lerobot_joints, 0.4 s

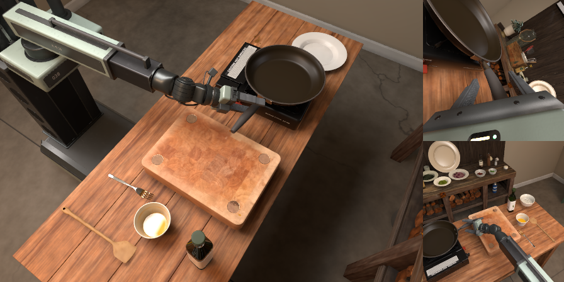R joints -5 135 51 -37 49, 897 191 163, 76 53 -37, 45 -2 89, 74. Torso joints 603. Camera 1120 -429 1005, -28 43 -86, 84 55 0
{"j1.pos": -4.8, "j2.pos": 134.5, "j3.pos": 51.4, "j4.pos": -36.7, "j5.pos": 48.8, "grip.pos": 67, "t1.pos": 603.3}

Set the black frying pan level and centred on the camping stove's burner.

{"j1.pos": -0.9, "j2.pos": 66.5, "j3.pos": 62.1, "j4.pos": -37.4, "j5.pos": 39.0, "grip.pos": 73, "t1.pos": 603.3}
